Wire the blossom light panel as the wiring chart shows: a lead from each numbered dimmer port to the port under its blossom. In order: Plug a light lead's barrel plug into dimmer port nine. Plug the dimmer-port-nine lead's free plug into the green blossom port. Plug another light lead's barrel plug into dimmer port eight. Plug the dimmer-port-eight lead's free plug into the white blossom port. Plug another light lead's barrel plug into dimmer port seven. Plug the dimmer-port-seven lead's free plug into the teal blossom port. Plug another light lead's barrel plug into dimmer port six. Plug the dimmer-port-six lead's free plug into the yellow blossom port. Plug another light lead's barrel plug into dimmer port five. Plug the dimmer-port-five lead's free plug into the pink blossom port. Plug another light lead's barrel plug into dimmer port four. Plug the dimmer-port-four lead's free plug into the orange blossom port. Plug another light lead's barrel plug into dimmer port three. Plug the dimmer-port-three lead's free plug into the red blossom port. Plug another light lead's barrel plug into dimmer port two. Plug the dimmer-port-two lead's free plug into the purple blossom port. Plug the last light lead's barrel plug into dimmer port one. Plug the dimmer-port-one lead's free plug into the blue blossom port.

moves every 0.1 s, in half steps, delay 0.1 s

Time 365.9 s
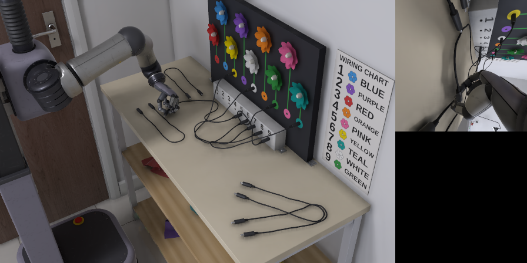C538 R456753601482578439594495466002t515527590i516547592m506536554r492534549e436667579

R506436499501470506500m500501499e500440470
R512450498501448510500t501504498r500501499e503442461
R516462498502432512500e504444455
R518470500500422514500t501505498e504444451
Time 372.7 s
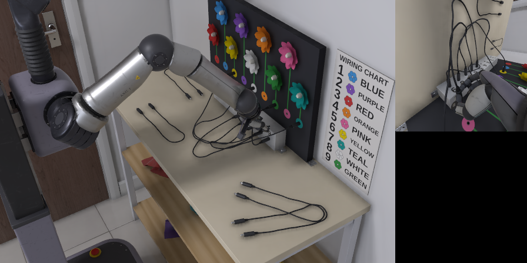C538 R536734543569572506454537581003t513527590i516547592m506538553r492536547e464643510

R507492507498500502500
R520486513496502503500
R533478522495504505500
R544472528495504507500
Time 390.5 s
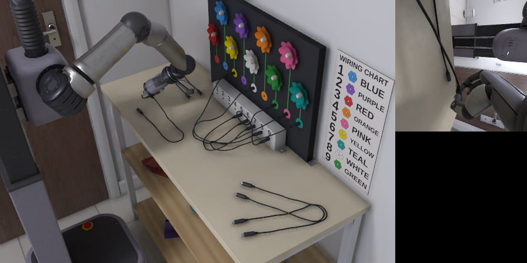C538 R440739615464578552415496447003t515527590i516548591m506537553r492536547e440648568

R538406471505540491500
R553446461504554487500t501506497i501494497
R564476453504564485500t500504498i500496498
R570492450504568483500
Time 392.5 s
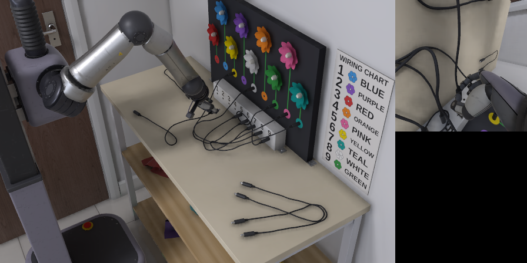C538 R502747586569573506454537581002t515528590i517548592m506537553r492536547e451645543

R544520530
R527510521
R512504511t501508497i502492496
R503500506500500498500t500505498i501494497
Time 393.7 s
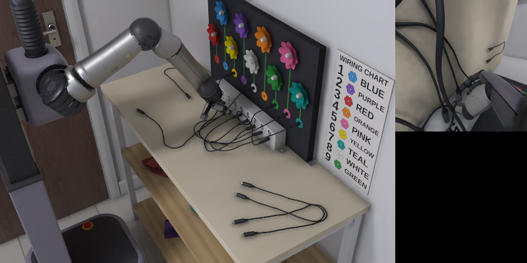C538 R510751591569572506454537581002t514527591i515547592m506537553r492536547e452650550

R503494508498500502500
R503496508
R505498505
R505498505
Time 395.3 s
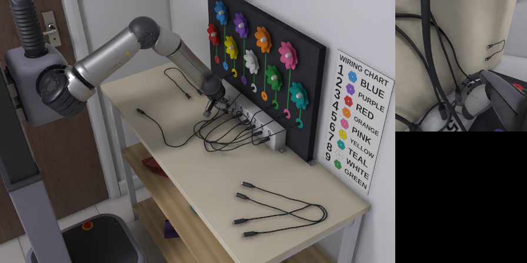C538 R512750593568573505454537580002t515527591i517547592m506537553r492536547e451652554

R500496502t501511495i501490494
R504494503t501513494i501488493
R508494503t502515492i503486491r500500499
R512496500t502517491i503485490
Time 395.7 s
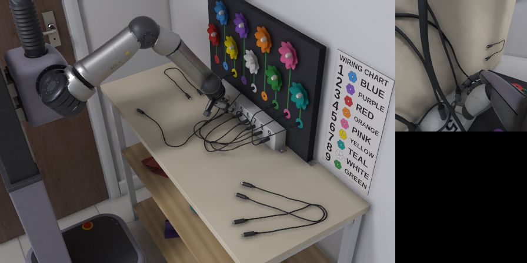C538 R512750593568573505454537580002t515527591i517547592m506537553r492536547e451652555

R512498500t502519489i503483488
R514500502t503521488i504482487
R515500504t503521487i504481486
R515500506
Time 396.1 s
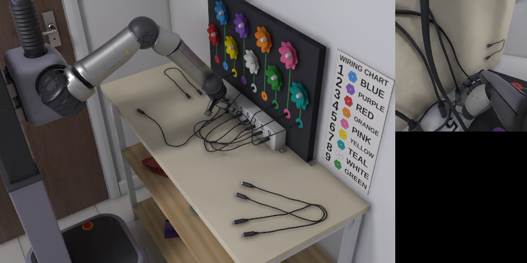C538 R513750593568573505453537580002t515527591i516547592m506537553r492536547e451652556

R515500508
R517498510
R517496508
R517496506
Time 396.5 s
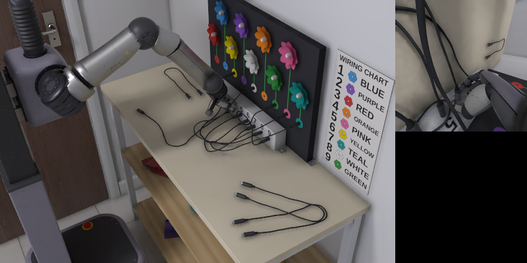C538 R514750594568573505453537580002t517527591i516547592m506537553r492536547e451653557

R514496502
hold
R514498500
hold
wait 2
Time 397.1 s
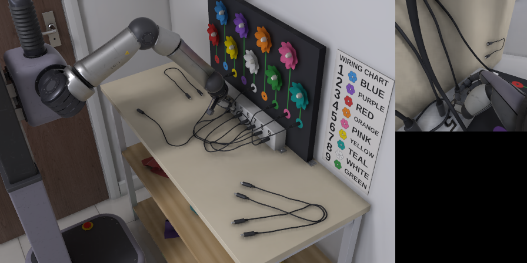C538 R514750594568573505453537580002t517528591i516547592m506537553r492536547e451654557

R514498502
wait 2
R506500501
R498500500
R496500499
R494500497
hold
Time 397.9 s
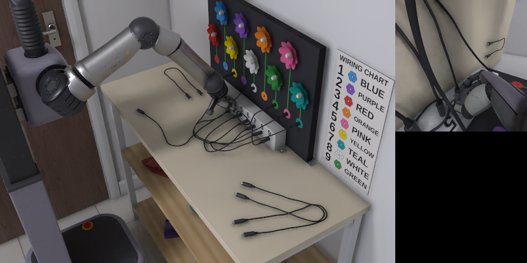C538 R514750594568573505454537580002t517528591i515547593m506537553r492536547e451653556

Rt500517490i504484488m500501499
Rt500518490i504483488
Rt500519488i504482486
Rt502521486i505480484
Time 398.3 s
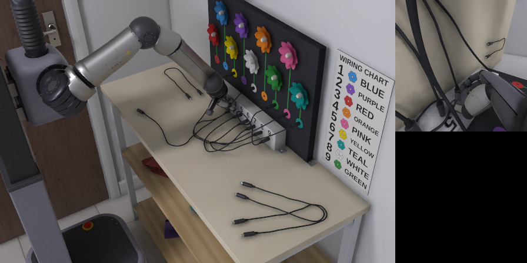C538 R514750594568573505454538580002t516528591i515547593m506538552r492536547e451653556

Rt502521486
hold
hold
Rt500512494i502489493
Rt501500500i500499500
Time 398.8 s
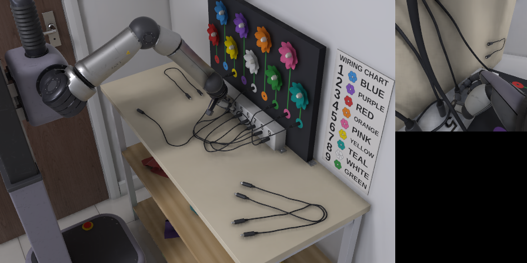C538 R514750594568573505454538580002t516528591i515547593m506538552r492536547e451653556

Rt500498500i499502500
Rt500497500i498503500
Rt500496500i499504500
Rt500493499i499509499m500499502r500499502
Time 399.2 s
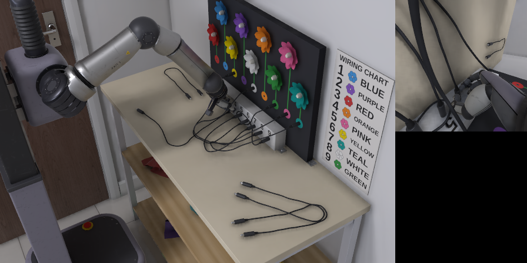C538 R514750594568573505454537580006t516525591i515549593m506538552r492536547e451653556

Rt499495500m500498506r500499504
Rt498498500m500499507r500500505
Rt499501500m500499506r500499505
Rm499500504r500499504
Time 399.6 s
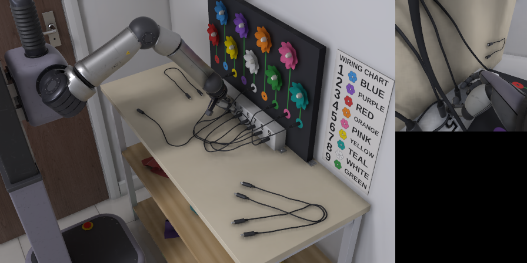C538 R514750594568573505454537580014t515520591i514558592m506537558r492535551e451653556

Ri500500499r500499503
Rm500500502r500500502
R496496501
R494490503r500500501
R488482502
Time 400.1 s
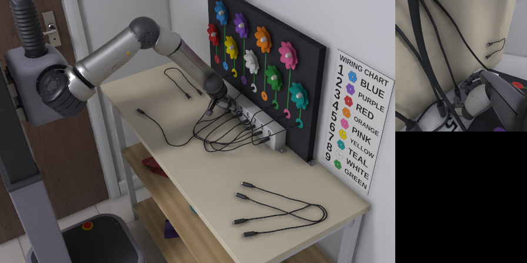C538 R514750594568573505454537580013t515521591i514558591m505536562r492534555e450652556

R478476501
R462468491
R443464481e481446464
R428456463e476434441
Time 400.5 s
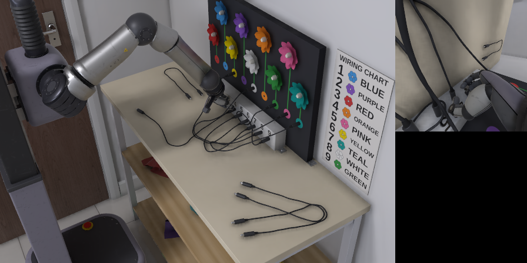C538 R510746593568573505454538580013t515522591i514558591m505536562r492534555e448646553

R414450447e469426421
R406448446500492502500e463430422
R402458463503474506500e462442439
R404472489507454509500e469464468
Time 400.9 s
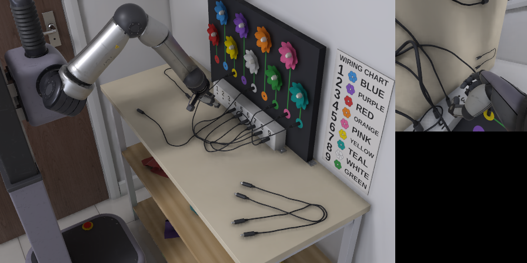C538 R495738585568573507452537579013t515522591i514558591m505536562r492534555e442634540

R409488512510438513500e481482496
R413498526510430515500e492496515
R413502532508426517500e499504526
R414502534506424517500e503510534
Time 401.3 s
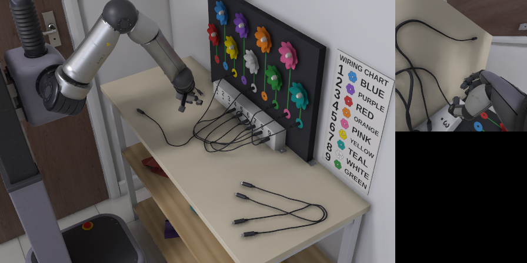C538 R479735587556576534425529559013t515522591i514558591m505536562r492534555e440632540

R414502534504424518500e503514538
R416502533502424518500e504516544
R416502533501424520500e502520548
R416500535496424519500e499522555
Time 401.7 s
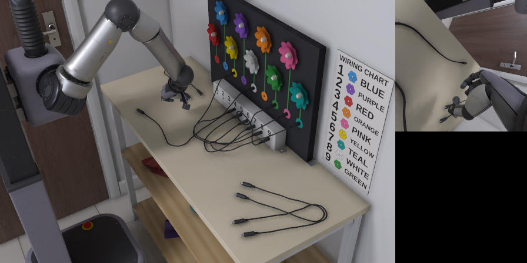C538 R463736594527579555404519519013t515522591i514558591m505536562r492534555e440634548

R416500535496426519500e496524559
R416500535494426517500e490526564
R416502535492426517500e487528568
R418502535490426515500
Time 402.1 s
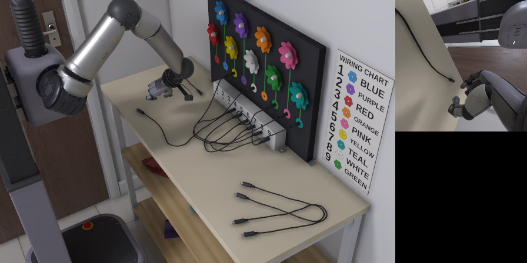C538 R448736600492582557404508474013t515522591i514558591m505536562r492534555e439638558

R422502533490430515500
R431506529491438511500
R443514524493450509500
R460530517495464507500
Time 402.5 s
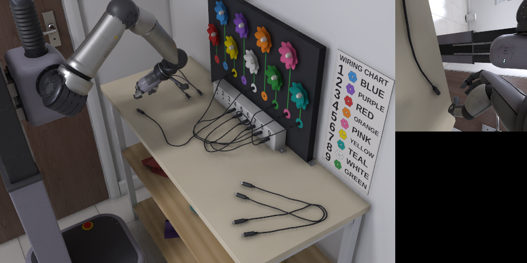C538 R434737605464583543422498438013t515522591i514558591m505536562r492534555e435644570

R475546509497480504500
R488552504
R496548501500498500500
R498534500
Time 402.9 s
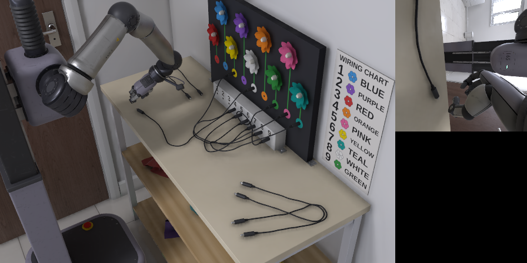C538 R430745606457583536430495429013t515522591i514558591m505536562r492534555e436651575

hold
hold
R500500500500500498500
hold
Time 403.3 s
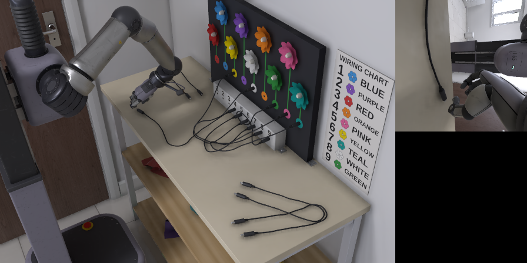C538 R430748606457583536430495428013t515522591i514558591m505536562r492534555e436652575

hold
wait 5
R499514504
R499528508500500502500
R499540506
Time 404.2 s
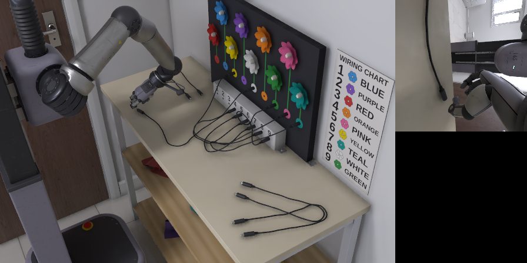C538 R430749607457583536430495428013t515522591i514558591m505536562r492534555e436654576

R499540504
R498534500
R498526500e510520501
R498518500
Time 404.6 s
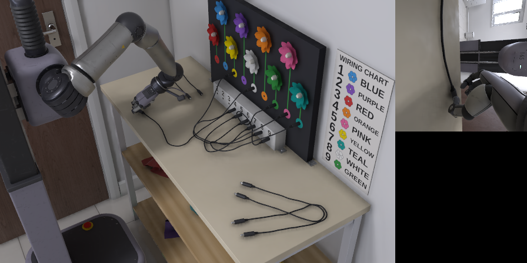C538 R430756607456582536431494428013t515522591i514558591m505536562r492534555e438659578

R498512500
R498506500
hold
hold
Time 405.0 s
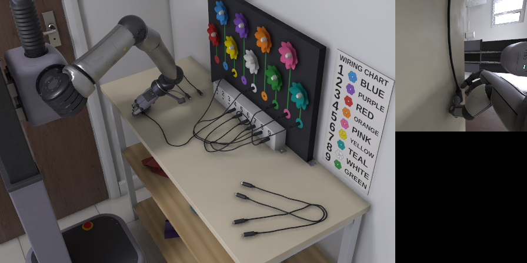C538 R430758608456582536430495428012t514522590i514558591m505536562r492534555e439661578

Rt501503501i500496501
Rt501504501
Ri500495500
Ri501495500
Rt501502500i501495500
